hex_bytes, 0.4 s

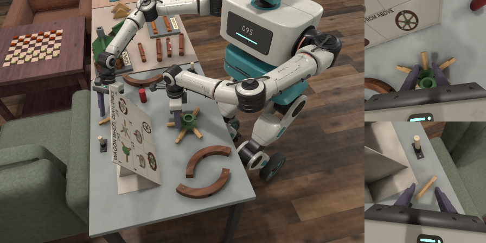R -375 886 787, -13 93 -35, -94 0 35, 66. L -62 875 734, 0 100 0, -5 0 100, 45. Base. Camera 910, -4 77 64, 100 5 0

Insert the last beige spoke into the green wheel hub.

7EF7FE8298008008007B48017FE8E8800800800A6A800800800
